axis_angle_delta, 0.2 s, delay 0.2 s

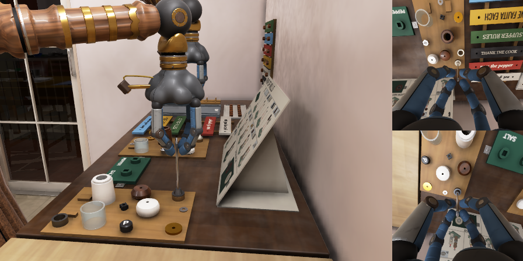R 738 -157 147, 0 0 -100, 50 87 0, 21, tips 0 -20 179, 20 0 179, 0 20 179, -20 0 179. L 717 274 199, -1 0 -100, -67 74 0, 21, tips 0 20 179, 20 0 179, 0 -20 179, -20 0 179. Base. Camera 863 -802 390, -11 95 -30, 99 11 -1

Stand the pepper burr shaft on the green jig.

right position: 0.0 -0.1 -0.6; rotation: -0.03 -0.99 -0.11 0.3; gripper: 2.1; index: 0.0 0.0 0.0; middle: 0.0 0.0 0.0; ring: 0.0 0.0 0.0
left position: 2.5 0.0 -0.1; rotation: 0.00 -0.02 -1.00 11.0; gripper: 2.1; index: 0.0 0.0 0.0; middle: 0.0 0.0 0.0; ring: 0.0 0.0 0.0
base: 0.0 0.0 0.0
